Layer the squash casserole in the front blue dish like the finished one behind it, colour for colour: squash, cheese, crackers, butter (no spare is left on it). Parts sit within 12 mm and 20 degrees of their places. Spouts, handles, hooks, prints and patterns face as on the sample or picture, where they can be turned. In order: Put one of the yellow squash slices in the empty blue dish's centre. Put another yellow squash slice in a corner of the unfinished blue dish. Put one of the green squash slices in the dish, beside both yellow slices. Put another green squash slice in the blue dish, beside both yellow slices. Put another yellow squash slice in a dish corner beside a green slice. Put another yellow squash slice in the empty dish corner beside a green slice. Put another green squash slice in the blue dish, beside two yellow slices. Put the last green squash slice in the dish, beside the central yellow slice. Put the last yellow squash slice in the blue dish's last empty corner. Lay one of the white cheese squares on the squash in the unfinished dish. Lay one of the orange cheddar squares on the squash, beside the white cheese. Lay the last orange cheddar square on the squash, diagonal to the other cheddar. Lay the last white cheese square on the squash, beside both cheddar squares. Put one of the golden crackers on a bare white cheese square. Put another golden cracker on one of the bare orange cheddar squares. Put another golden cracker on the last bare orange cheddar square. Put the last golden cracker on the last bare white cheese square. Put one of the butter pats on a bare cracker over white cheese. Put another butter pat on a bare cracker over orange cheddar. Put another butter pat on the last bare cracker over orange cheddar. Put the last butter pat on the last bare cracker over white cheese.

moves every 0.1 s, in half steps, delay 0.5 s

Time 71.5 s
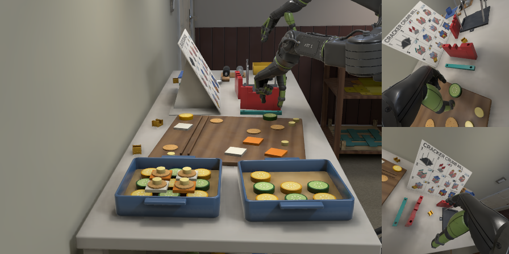C518 R573561679500600500411501545096t515488623i521606624m504606625r487607622l472604602e630515738 L559602628500600500563499422033t515486624i515420625m506456574r490459566l478461560e598555537

hold
L502512501
L503524500
L503534500
L502536501t500495500i500505500
L502530501
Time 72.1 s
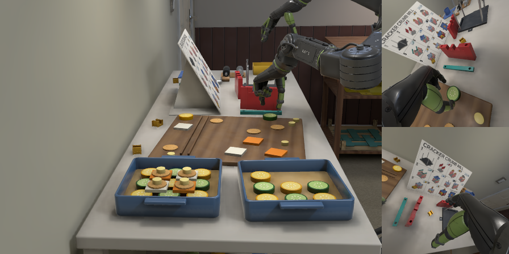C518 R574561679500600500411501545096t515488623i521606624m504606625r487607622l472604602e630515738 L559604629500600499562500422033t515486624i515420625m506456574r490459566l478461560e598558538

L502518501t500495500i500505500
L502508501t500499500
Lt500494499i501506499m500500498r500500498l501499498
Lt500493499i501507499m500500497r500500497
Lt500492499i501508499m500500497l501500497
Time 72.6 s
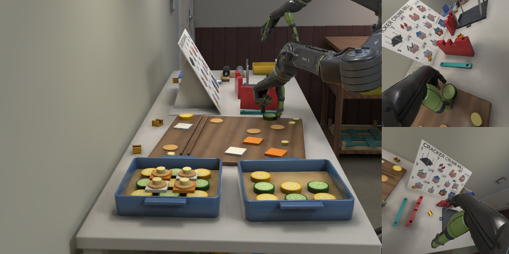C518 R574561679500600500411501545096t515488623i521606624m504606625r487607622l472604602e630515738 L559611629500600499562500422029t515484624i515423625m506456574r490459566l478461560e598560538

Lm500500497r500500497l500500497
Lm500500497r500500497
L502500501m500500497r500500497l500500498
L502488501m500500497r500500497l500499498
L501472498
L500454490500498500500m500500497r499499498l500499498
L500444477501494498500
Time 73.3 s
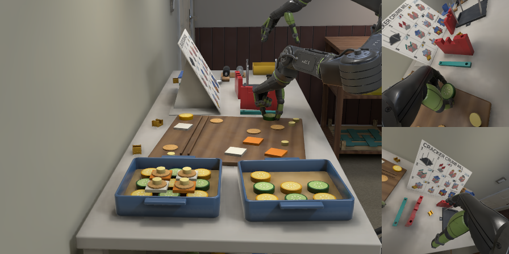C518 R574561679500600500411501545096t515488623i521606624m504606625r487607622l472604602e630515738 L559612629500600499562500422026t515482624i515425625m507456569r490460562l479461555e598561538

L499452456500490500500
L500468439500484500500i500507499m500499499r500499499l500499499
L499486430500476500500
L496494425500472500500
L495498422500468500500
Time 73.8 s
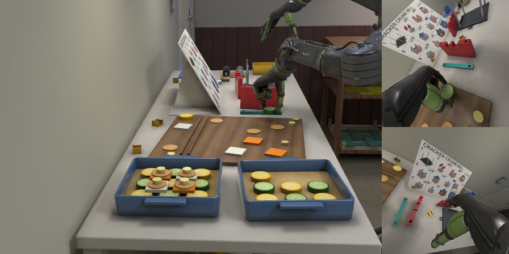C518 R573561679501600500411501545096t515488623i521606624m504606625r487607622l472604602e630515738 L558603626500600500564500423026t515482624i515425625m507456565r490459558l478459553e599552536

L497500423500464500500
L497502426500464500500
L496502425498464499500
L494502424498464499500
L496502425498464499500
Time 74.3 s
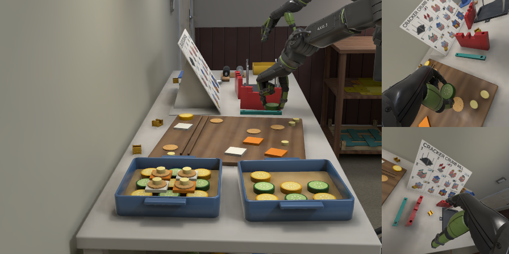C518 R574561679501600500411501545096t515488623i521606624m504606625r487607622l472604602e630515738 L557598609500600500578500437027t515482624i515425625m507455564r490458557l478459552e611522534

L497502423497464500500
L497502423499464502500
L496500425500464500500
L496500425498464499500
L496502425498464499500
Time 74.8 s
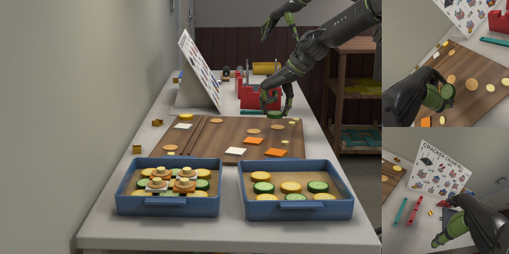C518 R574561679500600500411501545096t515488623i521606624m504606625r487607622l472604602e630515738 L556598587500600501595500467027t515482624i515426625m507455564r490458557l478458552e625511534

L496502425498464499500
L496500425497464500500
L496500425499462502500
L496500425500462500500
L496502425498464499500
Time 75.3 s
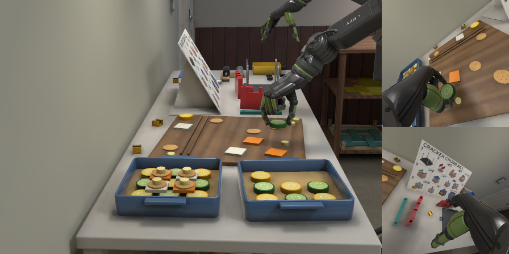C518 R574561679500600500411501545096t515488623i521606624m504606625r487607622l472604602e630515738 L555598566500600500600500502027t515482624i515426625m507455564r490458557l478458552e634509534

L496502425498464499500
L496502425500464500500
L496500425497468500500
L496500425497470500500
L496502425500474500500
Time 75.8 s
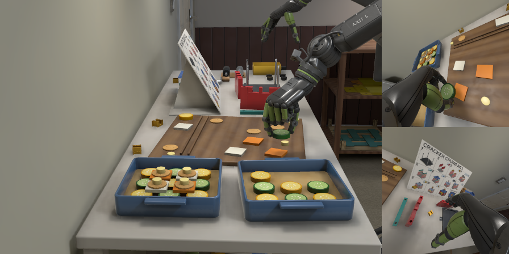C518 R574561679500600500411501545096t515488623i521606624m504606625r487607622l472604602e630515738 L553598544500600501593500537027t515482624i515426625m507455564r490458557l478458552e637509534

L494508427500480500500
L496520431497488500500
L497532439499494502500
L500544464
L500550490500498500500
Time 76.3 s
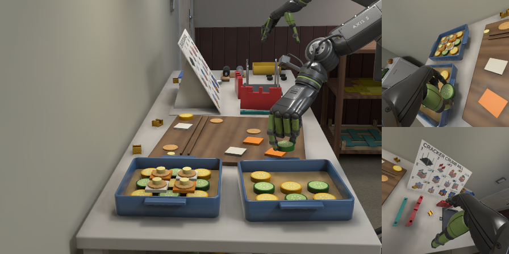C518 R574561679500600500411501545096t515488623i521606624m504606625r487607622l472604602e630515738 L552598521500600501576499565027t515482624i515426625m507455564r490458557l478458552e635510533

L500540503
L500526503
hold
L503504502
hold
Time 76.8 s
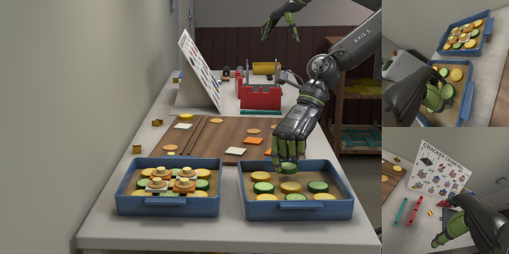C518 R574561679500600500411500545096t515488623i521606624m504606625r487607622l472604602e630515738 L551608508500600501571499570027t515482624i515426625m507455564r490458557l478458552e630515531

hold
Lt501494499i501505499
L502502501t500498500i500502500
L502500501t500501500i500499500
L502496501t500503500i500497500
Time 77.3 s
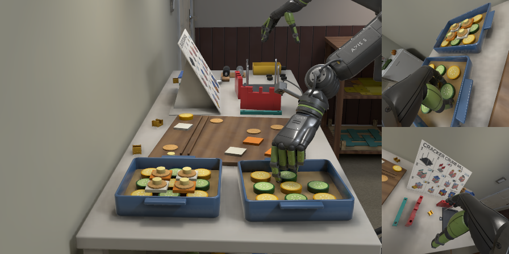C518 R574561679500600500411501545096t515488623i521606624m504606625r487607622l472604602e630515738 L551611508500600500571500570026t515482624i515426625m507455564r490458557l478458552e629517530

L503486502t500504500i500496500
L501470506
L495452516i500498500m500501504r500501502l500501501
L487444533500502500500m500501507r500501504l500500503
L474458561500506500500m500501507l501502505
L463478583500510500500m500500505l500501503
L457494596500516500500m500500503r500500502
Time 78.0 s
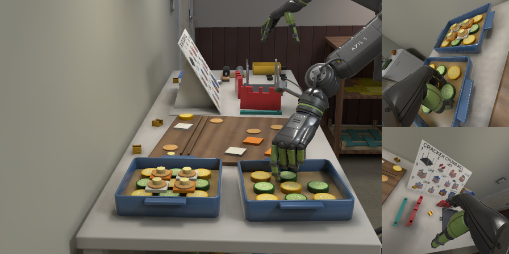C518 R574561679500600500411501545096t515488623i521606624m504606625r487607622l472604602e630515738 L551609508500600500571500570031t515485624i515422625m507455564r490458557l478458552e630516531

L457500596500524500500m500500502r500500502l500500502
L457502596500530500500r500500502
L457500596500536500500r500500502
L457500596502538501500m500500501r500500502l501500501
L457502596502538501500r500500502l501500501
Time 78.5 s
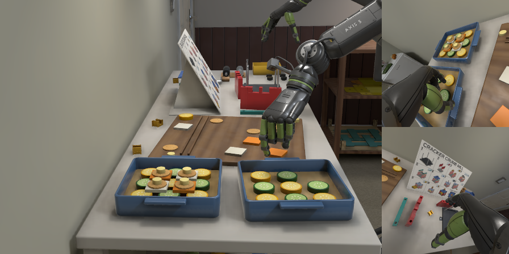C518 R574561679500600500411500545096t515488623i521606624m504606625r487607622l472604602e630515738 L544598523500600500575500566033t515487624i515420625m507457572r490459561l478460556e628513532

L457502596500536500500
L458500594499536502500r500501501l500501501
L458500594500538503500
L457500596502538501500
L457500596502536501500
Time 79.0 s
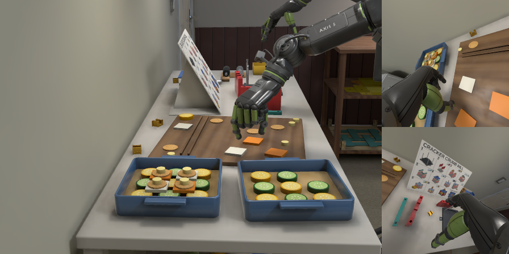C518 R574561679500600500411500545096t515488623i521606624m504606625r487607622l472604602e630515738 L531598549500600500592500540033t515487624i515420625m507457574r490459565l478460558e618522532

L457500596502538501500
L458500594499538502500
L457500596499538502500
L457500596500536503500e435576566
L459500597502536501500e437556573
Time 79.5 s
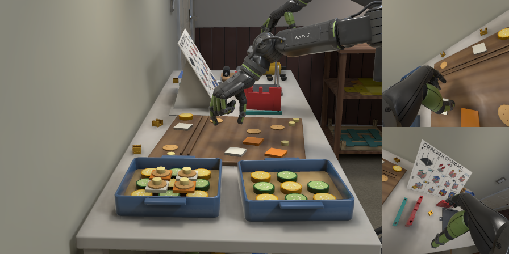C518 R574561679500600500411500545096t515488623i521606624m504606625r487607622l472604602e630515738 L519598576500600500600500505033t515487624i515420625m506457574r490460566l478461559e604542533

L460500596499538502500
L460502596499538502500
L458502594500534503500
L460508589502530501500
L467514574502524501500
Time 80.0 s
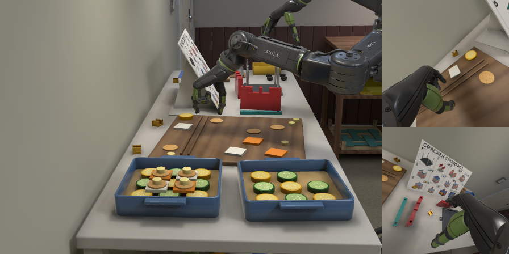C518 R573561679500600500411500545096t515488623i521606624m504606625r487607622l472604602e630515738 L508598599500600500596500473033t515487624i515420625m506457574r490460566l478461559e589563545

L477518558500516503500
L487520536499508502500
L495518516499504502500
L499512507
L502506501
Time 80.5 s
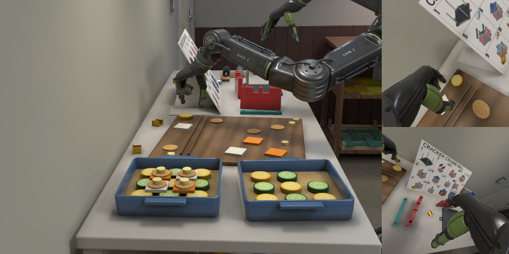C518 R573561679500600500411501545096t515488623i521606624m504606625r487607622l472604602e630515738 L495599627501600500581499441033t515487624i515420625m506457574r490460566l478461559e572572573

hold
hold
hold
hold
L503498500
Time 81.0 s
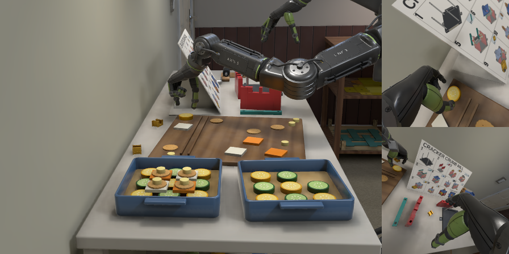C518 R573561679500600500411501545096t515488623i521606624m504606625r487607622l472604602e630515738 L492604634500600500577500436033t515487624i515420625m506457574r490460566l478461559e571573578

hold
L503498500
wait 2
L504512501
L506524499
L503534500
L502536501t500495500i500505500
L503530502
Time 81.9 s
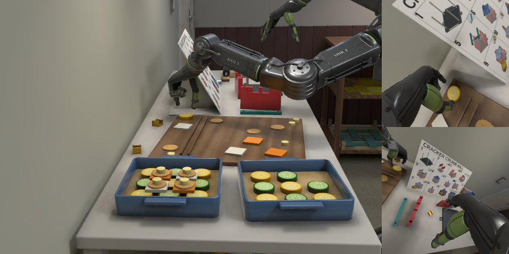C518 R573561679501600500411501545096t515488623i521606624m504606625r487607622l472604602e630515738 L492603633500600500577500436033t515487624i515420625m506457574r490460566l478461559e571573578

L504518501t500495500i500505500
L503508500t500499500i500501500
Lt500495499i501505499m500500498r500500499l501499499
Lt500494499i501507499m500500497r500500497l501500497
Lt500493499i501508499m500500497l501500497
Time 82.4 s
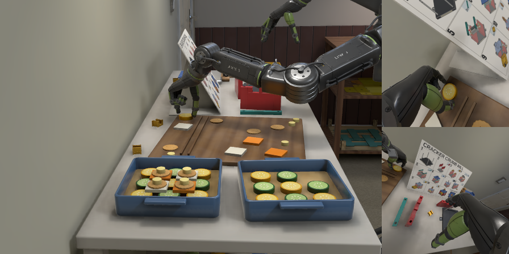C518 R573561679501600500411501545096t515488623i521606624m504606625r487607622l472604602e630515738 L492611633500600500577500436030t515485624i515423625m507457574r490460566l478461559e572576577

Lm500500497r500500497
Lm500500497r500500497l500500497
L503498502t501493499i501506499m500500497
L503486502m500500497r500500497l500499498
L504470498
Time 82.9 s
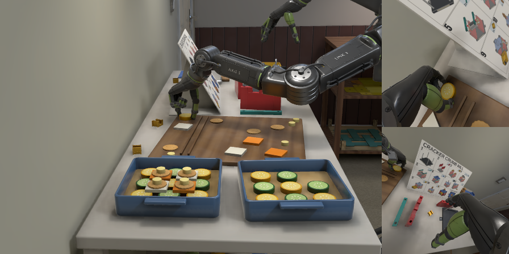C518 R573561679500600500411501545096t515488623i521606624m504606625r487607622l472604602e630515738 L492612633500600500577500436026t515482624i515425625m507457572r490460564l479461558e572577577

L510450485500496500500m500500497r500499498l500499499
L519438469500494500500
L536450445500488500500
L551470420501480498500m500499499r500499499l500499499
L556488407501474498500e553478401
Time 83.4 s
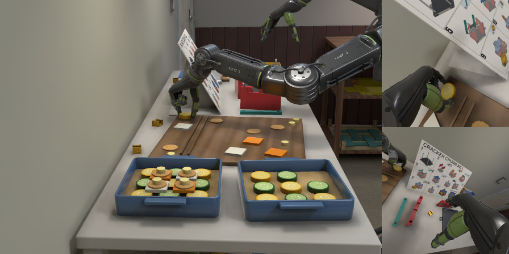C518 R573561679501600500411501545096t515488623i521606624m504606625r487607622l472604602e630515738 L492610634500600500577500436026t515482624i515426625m507457567r490460560l479460554e572576577

L557498405500468500500e561466400
L559502406500464500500r499499499
L559502406501464498500
L556500407500464497500
L558500408500464497500
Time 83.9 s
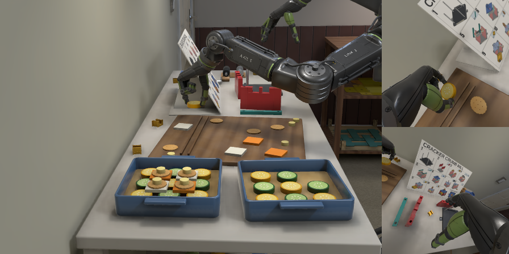C518 R573561679501600500411501545096t515488623i521606624m504606625r487607622l472604602e630515738 L502598616500600500586500449026t515482624i515425625m507456565r490459558l478459553e580571558

L558500408501464498500
L559500406500462500500e572366473
L557500405498462499500
L556500404500462497500
L557500405501462498500
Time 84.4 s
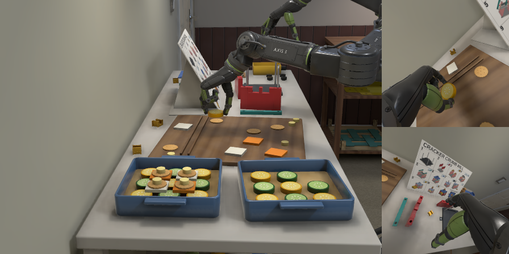C518 R573561679501600500411501545096t515488623i521606624m504606625r487607622l472604602e630515738 L516598593500600500597500477026t515482624i515425625m507456564r490458557l478459552e596556539

L556500407500462500500
L556500407498462499500
L556500407498464499500
L556500407498464499500
L556502407498464499500
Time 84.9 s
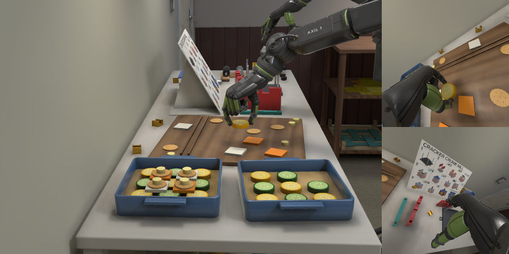C518 R574561679501600500411501545096t515488623i521606624m504606625r487607622l472604602e630516738 L531598567500600500599500513026t515482624i515425625m507456564r490458557l478459552e615524532

L556502407498464499500
L556500407498466499500
L555500408500472500500
L554506410500478500500
L548518420498484499500
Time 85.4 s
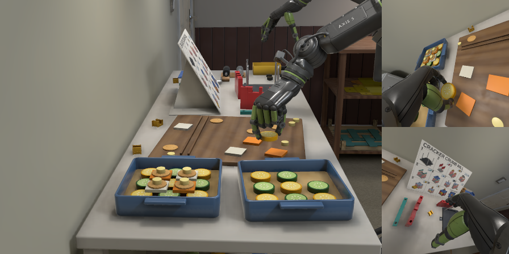C518 R574561679500600500411501545096t515488623i521606624m504606625r487607622l472604602e630515738 L547598540500600500588500547026t515482624i515425625m507456564r490458557l478459552e630511533

L540532437498490499500
L523544465
L509550489
L502542501
L500526503t502494499i500507499
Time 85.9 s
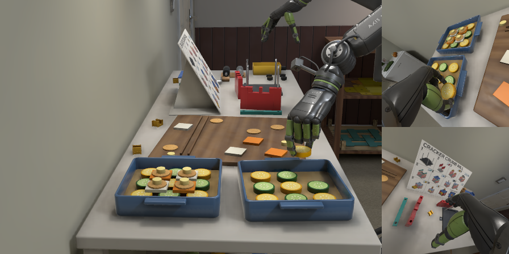C518 R574561679500600500411501545096t515488623i521606624m504606625r487607622l472604602e630515738 L562599515500600501573500569026t515482624i515425625m507456564r490458557l478459552e641506535

L500512503
L500504503
hold
hold
hold
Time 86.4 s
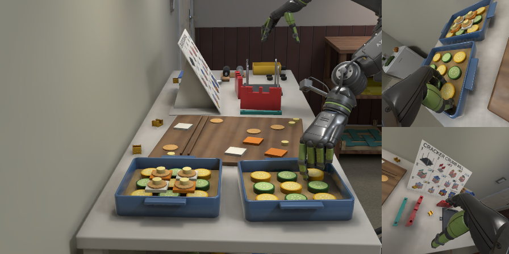C518 R574561679500600500411501545096t515488623i521606624m504606625r487607622l472604602e630516738 L566610508500600500571500571026t515482624i515425625m507456564r490458557l478459552e641512532

Lt500495500i501505500
L502500501t500498500i500502500
L502498501t500501500i500499500
L502496501t500503500i500497500
L500486503t500503500i500497500
L500476503
L502462501i500498500m500501504r500500502l500500502
L502454501t499505500i500494500m500500506r501503504l500500503
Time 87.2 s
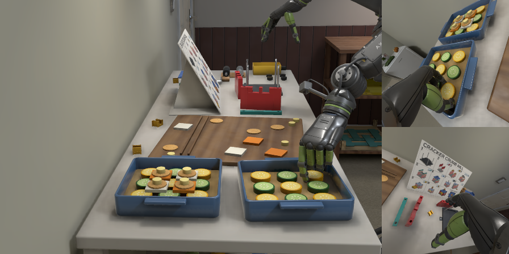C518 R574561679500600500411501545096t515488623i521606624m504606625r487607622l472604602e630515738 L566611508500600500571500571027t517483624i515425625m507456564r490458557l478459552e641513531

L503462500t499508500i500491500m500501507r500501506l501502505
L502478501m500500505r500500504l500501503
L500490500m500500504r500499503
Lr500500502l500500502
Lr500500502
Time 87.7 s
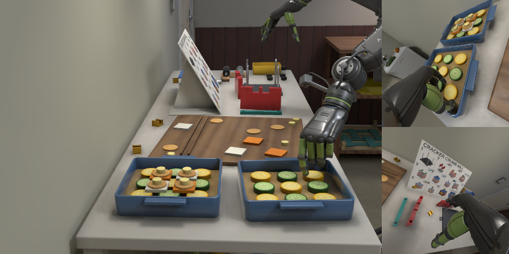C518 R574561679500600500411501545096t515488623i521606624m504606625r487607622l472604602e630515738 L566605508500600500571500571032t516486624i515422625m507456565r490458558l478459553e642509533

Lr500500502
hold
Ll501501501
hold
L500502503
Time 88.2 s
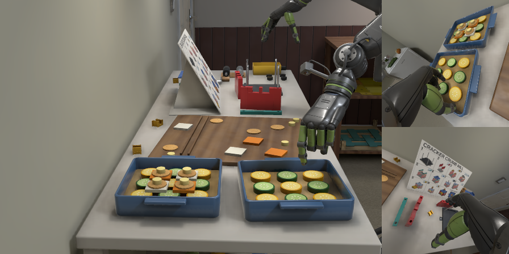C518 R574561679500600500411501545096t515488623i521606624m504606625r487607622l472604602e630515738 L566599508500600500571500571044t515494624i515413625m507456574r490459564l478460558e642505536

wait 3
Li500499500
Lt499504501i500494501
Lt499511500i500488500
Lt500515499i501485499
Lt501514498i501488498
hold
Lt500503499
hold
hold
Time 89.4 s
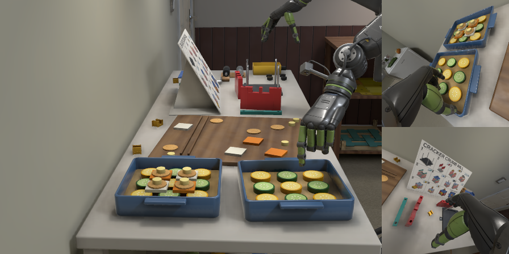C518 R574561679500600500411501545096t515488623i521606624m504606625r487607622l472604602e630515738 L566600508500600500571500571056t515501625i514403626m507456574r490459566l479461560e642505536

L493502512499504502500t500485501i500511501
L484502523499508502500t500483499i500511502
L473500534500516500500t500485495i500513500
L465500541500524500500t500488488i500513490
L464502545502530501500t501490485i500512487
L463502547500534503500t500494494i500507492
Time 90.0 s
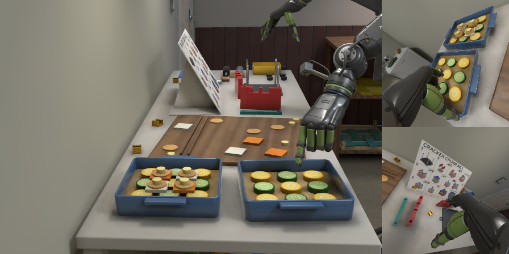C518 R574561679500600500411501545096t515488623i521606624m504606625r487607622l472604602e630515738 L566600508500600500571500570070t515511623i515395624m507456574r490459566l479461560e642505536

L461500546500536503500t499495497i500503499m500500498r500500498l500500498
L462500544499536502500t499500499i500501497m499500500r500501500l500499500
L464500545499536502500t500498498i500502499m500500499r500500499l500500499
L463500547500536503500t500498499i500503499m500500497r500500497l500500498
L462500544500536503500t500500498i500501495m500500501r500500501l500500501e477510497
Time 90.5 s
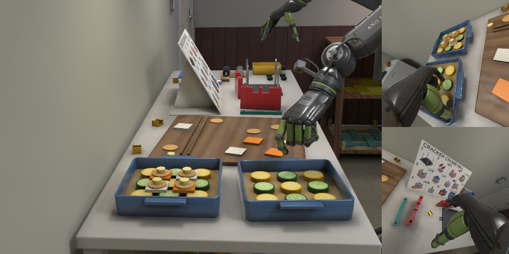C518 R574561679500600500411501545096t515488623i521606624m504606625r487607622l472604602e630515738 L557600518500600500584500554034t516486611i516419615m507456574r490459566l479461560e639506536

L462502544500538503500t500501501i500499499m500500501r500500501l500500501
L462502544500538503500t500501499i500499496m500500503r500500502
L463502547499538502500t501498499i500501500m500500501
L463502547499538502500t500501499i500500499
L463504547499536502500t500499500i500501500m500500499r500500499
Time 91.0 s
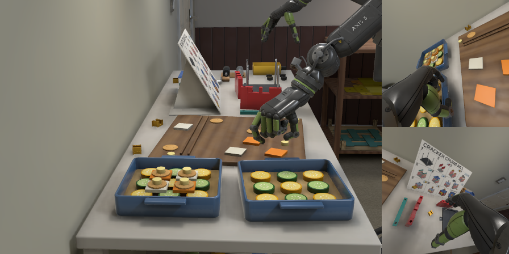C518 R574561679500600500411500545096t515488623i521606624m504606625r487607622l472604602e630515738 L546599530498600500598502522029t515483609i516422613m506456572r490460564l478461558e630504537

L464510545499536502500t500502500i500499499m500501500r500500501
L464516543499534502500t500499500i500501500m500500499r500500499
L467524538499526502500t500497499i500503499m500500497r500500497l501500497
L474530533500520500500t500501499i500500498m500500501r500500501l501500500
L485530522500512500500r500500502
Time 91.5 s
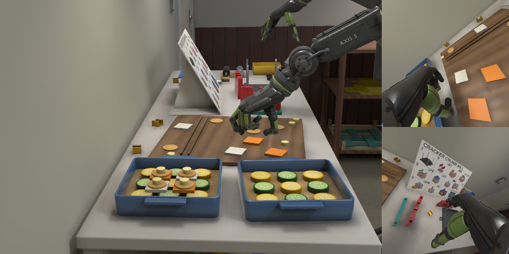C518 R574561679500600500411501545096t515488623i521606624m504606625r487607622l472604602e630515738 L534600544497600501599503483029t516484608i516422610m506456574r490460566l478461559e627522529

L495524509t500502500m500500502r500500502l500500502
L500514503i500499500
hold
hold
hold
